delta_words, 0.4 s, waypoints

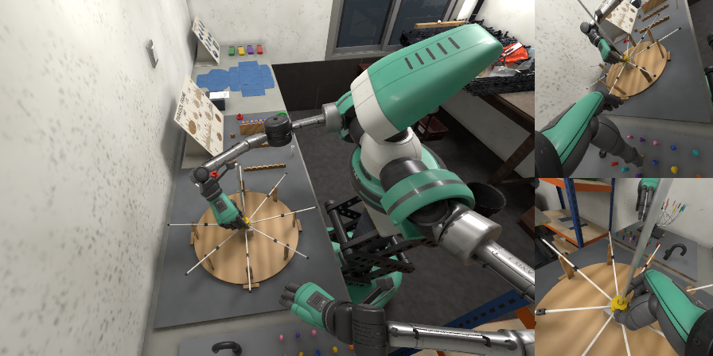R -97 730 487, 39 91 16, 39 0 -92, 13, tips 15 27 124, 15 67 126, 6 43 72, -10 40 65, -21 39 58. L 91 650 181, 0 100 -1, 68 -1 -73, 96, tips 15 12 123, 21 -106 124, 4 -106 125, -12 -107 122, -28 -104 102. Base. Camera 826, -1 73 69, 100 2 0

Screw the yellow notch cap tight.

R down 1 away 1 cw 10 close 13t501514496i502485496m500500496r500500496l501500497 L right 0
